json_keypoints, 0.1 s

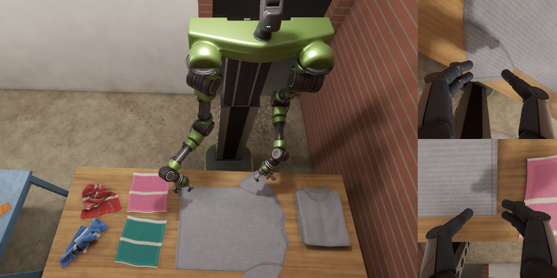R 403 -362 904, 17 0 -99, 3 -100 0, 50, tips 0 -34 146, 12 33 147, -12 33 147. L 333 141 919, 18 1 -98, 41 -91 7, 50, tips 0 34 146, 12 -33 147, -12 -33 147. Base. Camera 752 -211 2293, -46 1 -89, 1 100 0
{"right": {"points": [382.7, -361.8, 1022.4, 402.3, -326.4, 904.0, 404.1, -396.6, 904.2], "thumb": [0.0, -34.3, 145.6], "index": [11.5, 33.0, 146.7], "middle": [-11.5, 33.0, 146.7]}, "left": {"points": [310.8, 139.7, 1037.0, 346.7, 108.7, 921.4, 318.3, 172.5, 916.6], "thumb": [0.0, 34.0, 145.6], "index": [11.5, -33.1, 146.9], "middle": [-11.5, -33.1, 146.9]}, "base": [0.0, 0.0, 0.000]}

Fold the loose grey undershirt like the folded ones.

{"right": {"points": [374.8, -352.9, 984.4, 385.3, -317.4, 864.8, 387.2, -388.1, 865.0], "thumb": [0.0, -34.6, 145.6], "index": [11.5, 32.5, 146.6], "middle": [-11.5, 32.5, 146.6]}, "left": {"points": [293.8, 124.7, 993.4, 321.6, 93.9, 875.4, 290.1, 156.4, 872.5], "thumb": [0.0, 34.2, 145.2], "index": [11.5, -33.4, 146.6], "middle": [-11.5, -33.4, 146.6]}}
